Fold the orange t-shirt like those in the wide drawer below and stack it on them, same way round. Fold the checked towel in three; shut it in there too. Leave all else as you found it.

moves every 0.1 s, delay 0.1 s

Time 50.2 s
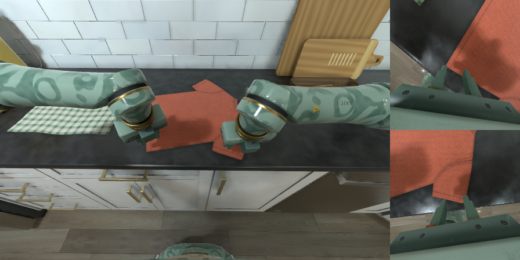C550 R529594313506595530600495498037e598543297 L464593319490596528590496543038e398533297 E500550

R498507500503517502500e492496505 L503507501502513502497
R498507500503517502497e492496505 L503507501502513502500
R497507499503517503500e491495505 L503508500502512503500
R498507499502515502500e492496504 L503507500502511502500
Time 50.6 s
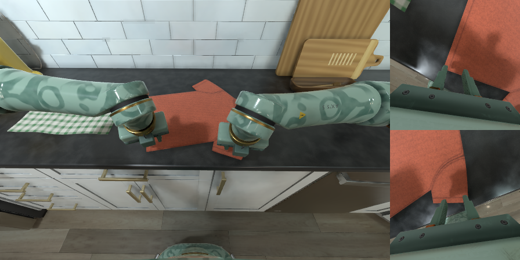C550 R528597313510594532597498475034e595541299 L465597319492594532596499527035e398534297 E500550

R499504499501509501500e495499502 L502504500501507501500
Re498500501
hold
hold
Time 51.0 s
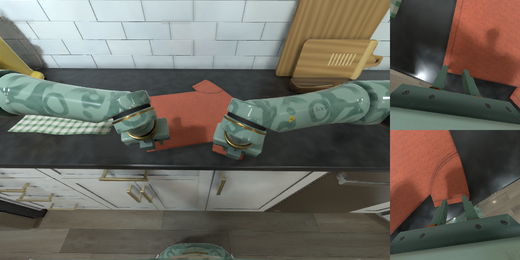C550 R528598313512594532593500464034e593541300 L466598320493594534598500519035e398534297 E500550

L500499500500500500500
hold
hold
R501504501 L500504500
R502508503e501500499 L499508501
